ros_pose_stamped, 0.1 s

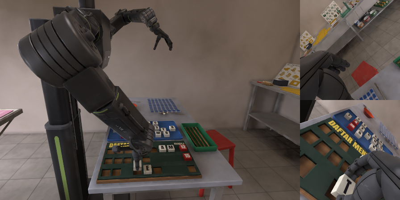R 259 -301 59, 0 0 -100, 2 100 0, 31, tips 13 15 104, 20 58 105, 5 58 105, -8 35 48, -18 34 44. L 429 201 470, 0 0 -100, -100 0 0, 81, tips 13 10 103, 18 -89 104, 3 -90 105, -11 -90 102, -24 -88 86. Base. Camera 241 -796 482, 11 94 -32, 99 -11 3
right_pose: {position: {x: 0.2590, y: -0.3011, z: 0.0592}, orientation: {x: 0.009, y: 1.000, z: 0.001, w: 0.002}}
right_gripper: {position: 0.0310}
right_thumb: {thumb_x: 0.0129, thumb_y: 0.0148, thumb_z: 0.1044}
right_index: {index_x: 0.0198, index_y: 0.0585, index_z: 0.1055}
right_middle: {middle_x: 0.0052, middle_y: 0.0583, middle_z: 0.1055}
right_ring: {ring_x: -0.0080, ring_y: 0.0346, ring_z: 0.0477}
right_little: {little_x: -0.0179, little_y: 0.0336, little_z: 0.0438}
left_pose: {position: {x: 0.4291, y: 0.2013, z: 0.4703}, orientation: {x: 0.708, y: -0.707, z: -0.001, w: 0.001}}
left_gripper: {position: 0.0806}
left_thumb: {thumb_x: 0.0126, thumb_y: 0.0104, thumb_z: 0.1033}
left_index: {index_x: 0.0177, index_y: -0.0891, index_z: 0.1042}
left_middle: {middle_x: 0.0033, middle_y: -0.0896, middle_z: 0.1052}
left_ring: {ring_x: -0.0105, ring_y: -0.0901, ring_z: 0.1021}
left_little: {little_x: -0.0237, little_y: -0.0879, little_z: 0.0857}
base: {forward: 0.0000, left: 0.0000, turn_left: 0.000}

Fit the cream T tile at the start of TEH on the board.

right_pose: {position: {x: 0.2593, y: -0.3005, z: 0.0565}, orientation: {x: 0.007, y: 1.000, z: 0.002, w: 0.001}}
right_gripper: {position: 0.0164}
right_thumb: {thumb_x: 0.0137, thumb_y: 0.0312, thumb_z: 0.1009}
right_index: {index_x: 0.0189, index_y: 0.0500, index_z: 0.1036}
right_middle: {middle_x: 0.0054, middle_y: 0.0488, middle_z: 0.1025}
right_ring: {ring_x: -0.0081, ring_y: 0.0347, ring_z: 0.0474}
right_little: {little_x: -0.0176, little_y: 0.0336, little_z: 0.0438}
left_pose: {position: {x: 0.4291, y: 0.2014, z: 0.4703}, orientation: {x: 0.707, y: -0.707, z: -0.001, w: 0.000}}
